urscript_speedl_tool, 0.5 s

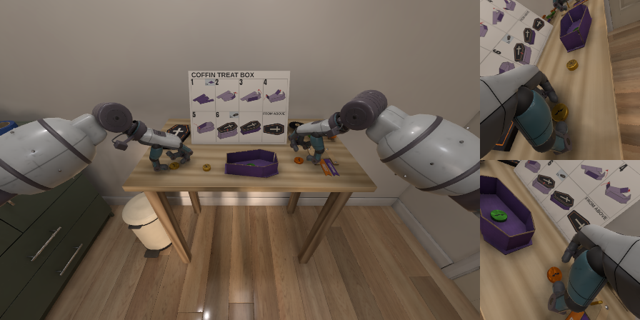R 237 409 514, -1 100 1, -51 -1 86, 27, tips 24 25 133, 25 91 135, 8 54 93. L -250 443 492, -1 100 1, -86 0 -50, 27, tips 24 -25 134, 25 -91 135, 9 -54 93. Base. Head 0 40. Camera 443, 0 64 77, 100 0 0

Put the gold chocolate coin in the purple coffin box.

speedl(in_tool([0.000, 0.000, 0.000, 0.00, 0.00, 0.00]), a=5) # right
rq_move(197) # right
set_thumb([0.000, 0.000, 0.000]) # right
set_index([0.000, 0.000, 0.000]) # right
set_middle([0.000, 0.000, 0.000]) # right
speedl(in_tool([0.000, 0.000, 0.001, 0.00, 0.00, 0.00]), a=5) # left
rq_move(211) # left
set_thumb([0.000, -0.013, 0.000]) # left
set_index([0.001, 0.010, 0.000]) # left
set_middle([0.000, 0.000, 0.000]) # left
set_base([0.000, 0.000, 0.000])
set_head([0.00, 0.00])
